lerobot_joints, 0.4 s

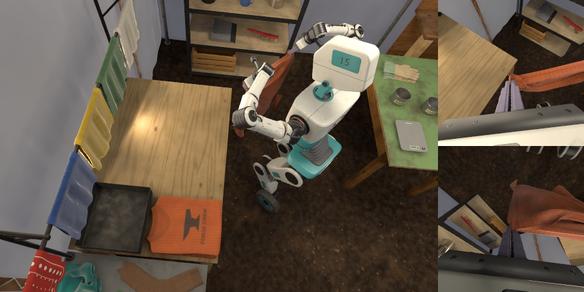R joints 107 59 -72 127 94 -102 68, 417 -233 1041, 42 0 -91, 0 100 0, 3. L joints 147 45 -117 125 -72 70 68, 417 151 1040, 42 -9 -90, -11 -99 5, 3. Torso joints 282. Base. Camera -173 1007 2304, 30 -35 -89, -68 -73 6
{"right_j1.pos": 107.1, "right_j2.pos": 58.9, "right_j3.pos": -71.7, "right_j4.pos": 126.7, "right_j5.pos": 93.9, "right_j6.pos": -101.9, "right_j7.pos": 67.7, "right_grip.pos": 2, "left_j1.pos": 147.2, "left_j2.pos": 44.7, "left_j3.pos": -117.4, "left_j4.pos": 125.5, "left_j5.pos": -71.5, "left_j6.pos": 69.7, "left_j7.pos": 67.8, "left_grip.pos": 2, "t1.pos": 282.0, "forward.pos": 0.0, "left.pos": 0.0, "turn_left.pos": 0.0}

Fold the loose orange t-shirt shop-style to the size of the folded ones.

{"right_j1.pos": 107.2, "right_j2.pos": 58.7, "right_j3.pos": -71.7, "right_j4.pos": 126.6, "right_j5.pos": 93.8, "right_j6.pos": -101.9, "right_j7.pos": 67.6, "right_grip.pos": 2, "left_j1.pos": 147.3, "left_j2.pos": 44.5, "left_j3.pos": -117.4, "left_j4.pos": 125.4, "left_j5.pos": -71.5, "left_j6.pos": 69.9, "left_j7.pos": 67.9, "left_grip.pos": 0, "t1.pos": 282.1, "forward.pos": 0.0, "left.pos": 0.0, "turn_left.pos": 14.5}
